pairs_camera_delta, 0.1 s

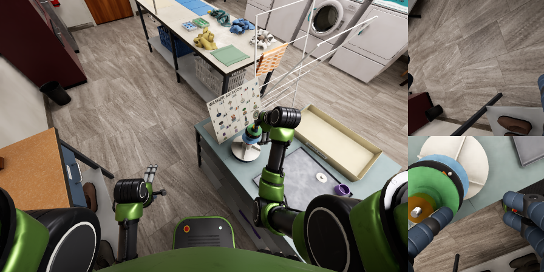R 268 -1 764, 1 54 84, 18 83 -53, 51, tips 0 -33 145, 12 35 146, -12 36 146. L -233 215 720, -1 -12 99, 1 99 12, 126, tips 0 75 145, 12 -74 147, -12 -74 147. Base. Camera 915, 0 -54 -84

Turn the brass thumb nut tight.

R: position x=-15 y=-10 z=+7 rotation rx=-0.1 ry=-0.2 rz=-0.1 grip=+5 thumb thumb_x=+0 thumb_y=-5 thumb_z=+1 index index_x=+0 index_y=-1 index_z=+0 middle middle_x=+0 middle_y=+0 middle_z=+0 | L: position x=+0 y=+0 z=+0 | base forward=+0 left=+0 turn_left=+0.0
